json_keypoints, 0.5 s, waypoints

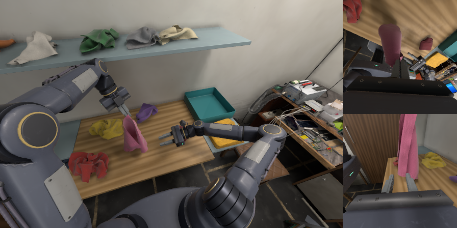R 417 -71 955, 6 97 -24, 100 -6 0, 33. L 487 64 1140, -21 -28 -94, 49 -86 15, 2. Base. Camera 50 -23 1572, 65 -19 -73, -28 -96 0
{"right": {"points": [410.1, -187.4, 983.5, 390.4, -69.6, 954.6, 443.0, -72.7, 954.4]}, "left": {"points": [511.8, 97.6, 1252.1, 492.4, 54.7, 1141.2, 481.7, 73.5, 1137.9]}, "base": [0.0, 0.0, 0.000]}

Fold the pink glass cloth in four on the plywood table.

{"right": {"points": [399.5, -180.7, 982.7, 381.5, -62.6, 953.9, 434.0, -66.4, 953.6]}, "left": {"points": [507.7, 91.2, 1263.8, 481.5, 53.3, 1152.6, 474.4, 71.8, 1149.8]}, "base": [0.2, -0.1, 0.000]}
